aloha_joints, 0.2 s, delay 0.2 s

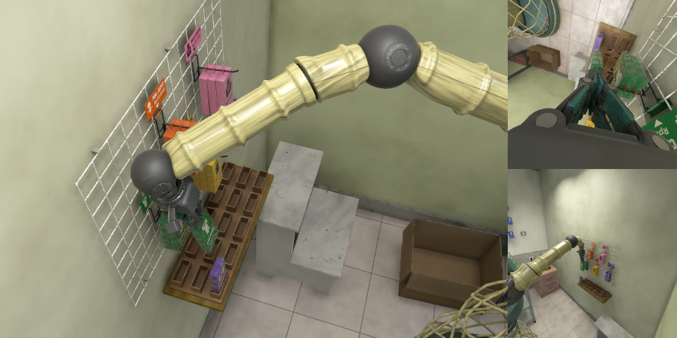R joints 114 5 39 55 134 88 133, 926 -91 385, -19 -24 -95, 96 -23 -14, 0. Torso joints 780. Base. Camera 740 496 1301, 5 -62 -78, -100 -8 0
[1.994, 0.085, 0.678, 0.957, 2.344, 1.528, 2.319, 0.00, 0.780, 0.000, 0.000, 0.000]

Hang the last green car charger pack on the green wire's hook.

[1.988, 0.075, 0.659, 0.944, 2.299, 1.457, 2.336, 0.00, 0.780, 0.000, 0.000, 0.000]
